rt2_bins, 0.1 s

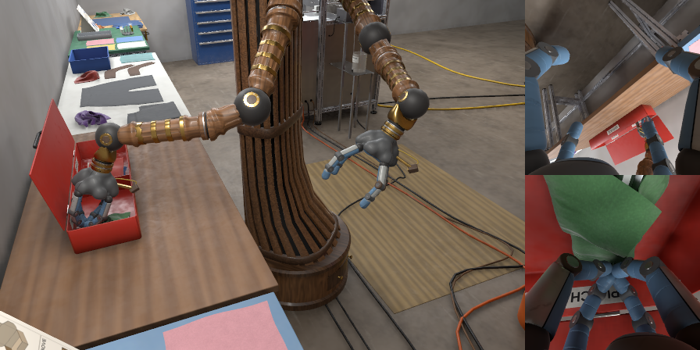R -292 -928 893, -24 -40 -88, 7 -91 40, 5, tips 0 -14 175, 10 1 173, 0 11 174, -6 -2 171. L 407 -547 990, -44 -39 -81, 70 -72 -2, 160, tips 0 89 179, 90 0 179, 0 -90 179, -90 0 179. Base. Camera 643 -1505 1599, -41 76 -51, 89 46 -3

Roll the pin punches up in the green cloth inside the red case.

0 128 128 128 128 128 127 255 128 128 129 129 128 129 128 129 129 127 128 129 128 128 128 128 128 128 47 128 128 128 128 128 128 128 128 128 128 128 128 128 128 128
